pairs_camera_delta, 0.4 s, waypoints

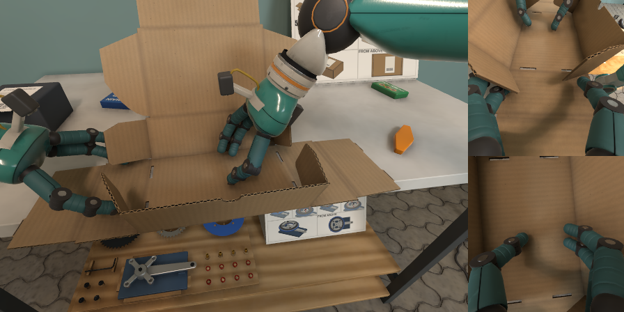R -4 8 376, -48 68 55, -14 -68 72, 51, tips 0 -35 145, 12 33 146, -12 34 146. L -179 31 333, 83 33 45, 18 61 -77, 105, tips 0 56 148, 12 -77 143, -12 -55 147. Base. Head -8 39. Camera 1045, 0 -78 -63

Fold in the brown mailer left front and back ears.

R: position x=+1 y=+12 z=+8 rotation rx=+0.8 ry=+0.4 rz=-0.4 grip=+6 thumb thumb_x=+0 thumb_y=-5 thumb_z=+1 index index_x=+0 index_y=+0 index_z=+0 middle middle_x=+0 middle_y=+2 middle_z=+0 | L: position x=+13 y=-3 z=+0 rotation rx=-0.1 ry=+0.1 rz=+0.1 grip=-26 thumb thumb_x=+0 thumb_y=-13 thumb_z=-1 index index_x=+0 index_y=+14 index_z=+6 middle middle_x=+0 middle_y=+15 middle_z=+0 | base forward=+0 left=+0 turn_left=+0.0
